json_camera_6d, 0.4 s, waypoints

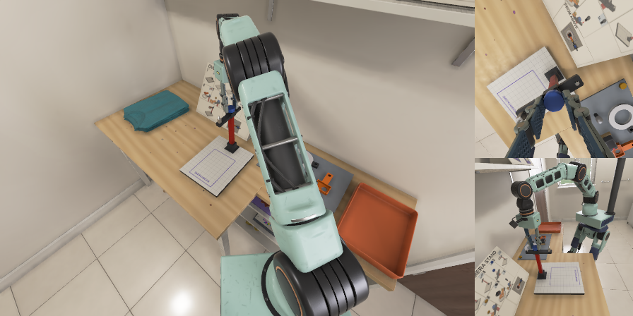R -29 -222 784, 0 63 77, 82 -45 37, 35. Base. Camera 753, 0 -63 -78
{"arm": {"position": [-0.029, -0.222, 0.784], "rotation": [-0.579, -0.631, 0.516, 0.816, -0.446, 0.369], "gripper": 0.035}, "base": [0.000, 0.000, 0.000]}

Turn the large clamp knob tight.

{"arm": {"position": [-0.029, -0.222, 0.785], "rotation": [-0.579, -0.631, 0.516, 0.816, -0.446, 0.369], "gripper": 0.051}, "base": [0.000, 0.000, 0.000]}
